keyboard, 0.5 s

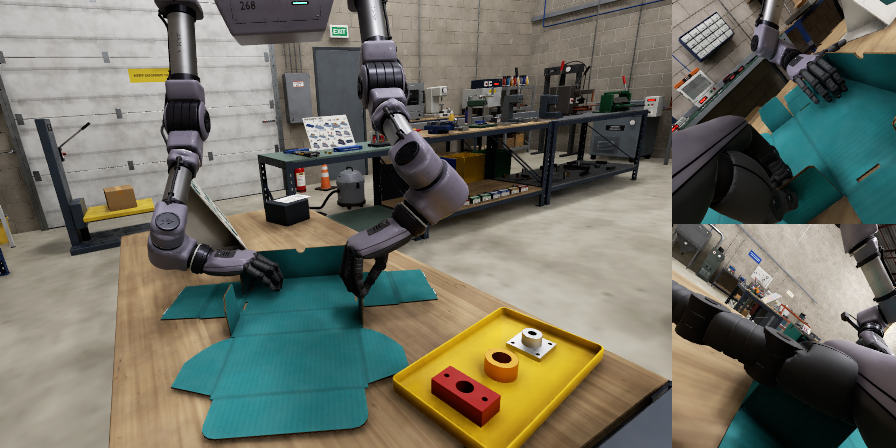R -189 380 754, 47 88 2, 88 -47 4, 59, tips 123 11 37, 24 85 125, 5 86 126, -14 86 121, -36 86 109. L 26 313 608, -17 98 -4, 98 18 2, 0, tips 15 -42 123, 21 -53 125, 5 -54 125, -11 -50 122, -29 -50 110. Base. Camera 378, -2 30 95, 100 7 0

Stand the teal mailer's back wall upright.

R> x1 middle 0 -1 -3 L> a1 r6 w17 k14
